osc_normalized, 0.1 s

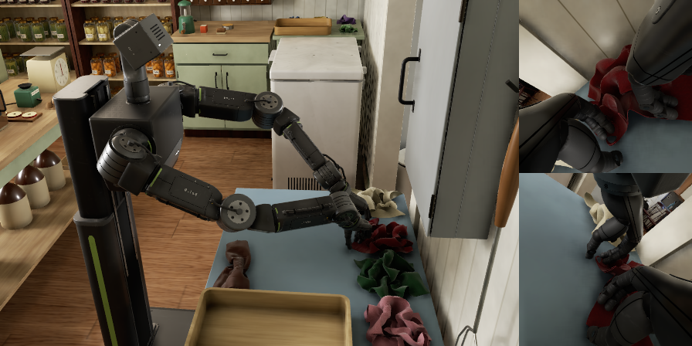R 659 1 773, 0 0 -100, 59 81 1, 28, tips 13 19 104, 20 59 105, 5 60 105, -8 34 56, -18 33 50. L 670 99 774, 0 0 -100, -99 -17 0, 22, tips 13 -22 104, 20 -56 105, 5 -56 105, -8 -34 56, -18 -33 50. Base. Camera 561 -1253 1675, -13 87 -47, 99 13 -3

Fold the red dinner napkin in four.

[0.002, -0.002, 0.000, 0.000, 0.000, 0.000, 0.30, 0.000, 0.000, 0.000, 0.000, 0.000, 0.000, 0.000, 0.000, 0.000, 0.000, 0.000, 0.000, 0.000, 0.000, 0.000, 0.000, 0.000, 0.000, 0.000, 0.000, 0.000, 0.45, 0.000, 0.000, 0.000, 0.000, 0.000, 0.000, 0.000, 0.000, 0.000, 0.000, 0.000, 0.000, 0.000, 0.000, 0.000, 0.000, 0.000, 0.000]
